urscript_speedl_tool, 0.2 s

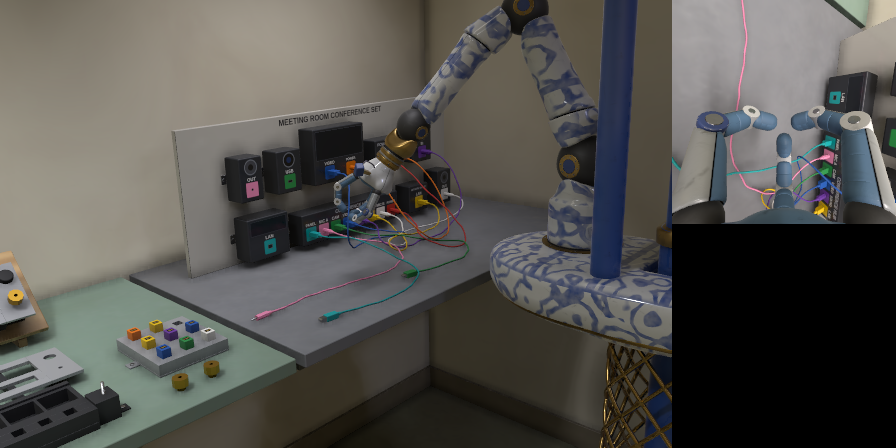R 7 374 1451, -61 79 3, -31 -28 91, 19, tips 0 -17 132, 15 9 132, -15 9 132. Base. Camera 526, -1 26 97, 100 5 0

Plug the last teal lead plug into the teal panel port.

speedl(in_tool([0.071, -0.207, 0.075, 0.37, 0.15, -0.56]), a=5)
rq_move(221)
set_thumb([0.000, 0.000, 0.000])
set_index([0.000, 0.000, 0.000])
set_middle([0.000, 0.000, 0.000])
set_base([0.000, 0.000, 0.00])
